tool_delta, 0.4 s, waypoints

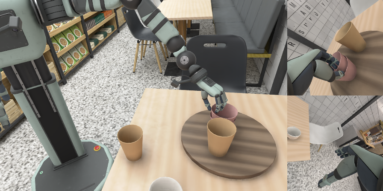R -282 205 287, 0 100 0, 46 0 -89, 81, tips 13 -10 103, 18 89 104, 3 90 105, -11 90 102. L 208 467 553, 17 97 -15, -66 23 72, 17, tips 13 -22 105, 18 -52 106, 3 -52 106, -10 -51 102. Camera 1313, -6 57 82, 100 10 0

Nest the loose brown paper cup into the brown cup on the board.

R500500500500500500500 L500500494500500500501t500499499i500497499m500496500r500495500
